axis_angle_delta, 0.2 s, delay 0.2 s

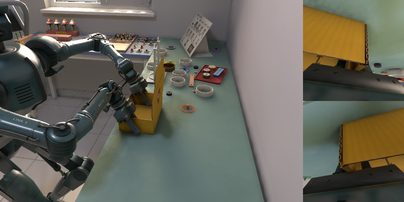R 503 80 786, 53 0 -85, 0 100 0, 33. L 505 305 786, 53 0 -85, 0 100 0, 33. Base. Camera 721 -722 1415, -16 84 -51, 98 19 0

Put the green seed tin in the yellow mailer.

right position: -2.4 -1.4 6.6; rotation: 0.04 -0.70 0.71 0.3; gripper: 5.1
left position: -1.7 0.0 6.8; rotation: -0.09 0.99 0.07 1.3; gripper: 5.1
